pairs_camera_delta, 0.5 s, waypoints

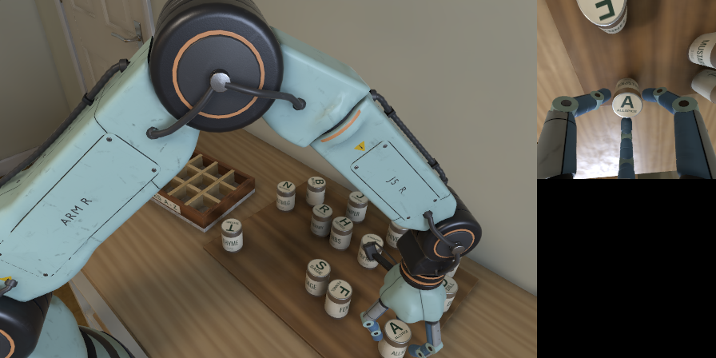R 213 251 664, -1 78 62, 100 -4 7, 51, tips 0 -33 146, 29 17 147, -28 16 147. Base. Camera 678, 1 -78 -62

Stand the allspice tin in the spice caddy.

position x=+0 y=+0 z=+0 grip=-10 thumb thumb_x=+0 thumb_y=+5 thumb_z=+0 index index_x=-4 index_y=-3 index_z=+0 middle middle_x=+5 middle_y=-3 middle_z=+0 | base forward=+0 left=+0 turn_left=+0.0
